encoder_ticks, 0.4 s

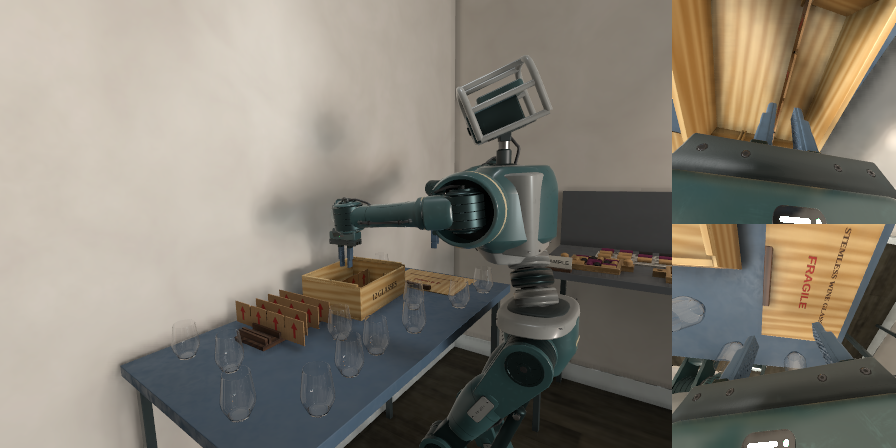R joints 122 61 -122 131 -81 77 45, 339 -235 979, 1 1 -100, 34 -94 0, 76. L joints 85 11 -87 64 84 -90 -32, 556 43 931, 0 0 -100, 100 9 0, 22. Torso joints 393. Base. Camera -281 1076 1281, 64 -75 -15, -77 -64 -4
3441,2746,655,3542,1125,2928,2559,76,3014,2174,1060,2773,3008,1029,1679,22,393,0,0,2048

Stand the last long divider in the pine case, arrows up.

3441,2747,655,3543,1125,2928,2559,76,3025,2289,1088,2854,3015,993,1810,22,393,0,0,2048
